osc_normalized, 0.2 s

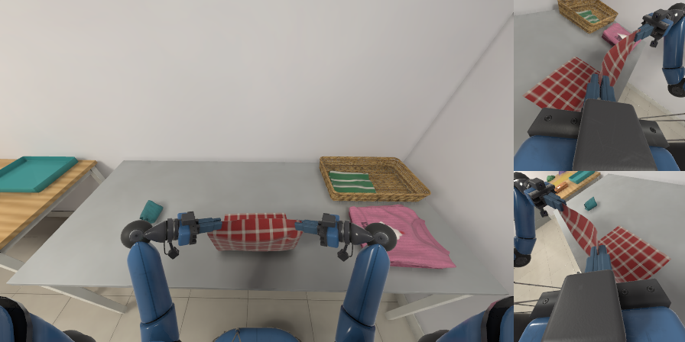R 423 -144 1074, 36 87 -34, 88 -44 -18, 2. L 426 134 1077, 35 -87 -34, -89 -42 17, 6. Base. Head 0 42. Camera 114 0 1601, 74 0 -67, 0 -100 0

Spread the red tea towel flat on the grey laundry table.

[0.001, 0.000, -0.014, 0.000, 0.028, -0.013, 1.00, 0.000, 0.005, -0.014, 0.000, 0.021, 0.016, 0.99, 0.000, 0.000, 0.000, 0.000, 0.000]
